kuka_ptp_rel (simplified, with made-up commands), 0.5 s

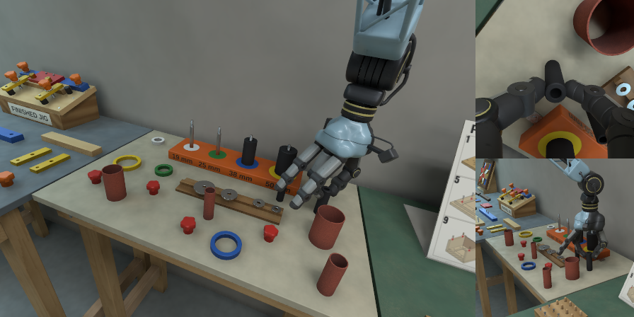R joints 69 51 26 89 -27 48 -151, 516 -573 75, -2 3 -100, -48 88 4, 17, tips 0 -21 175, 30 112 167, 0 20 177, -30 112 167. Torso joints 570. Camera 49 -370 384, 87 2 -49, 9 -99 12

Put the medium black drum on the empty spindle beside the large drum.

PTP_REL {A1 0.55, A2 -1.25, A3 1.27, A4 0.23, A5 -0.12, A6 1.37, A7 0.44}
GRIP(2.5)
SET_index({index_x 0.0, index_y -10.0, index_z 5.9})
SET_ring({ring_x 0.0, ring_y -10.0, ring_z 5.9})
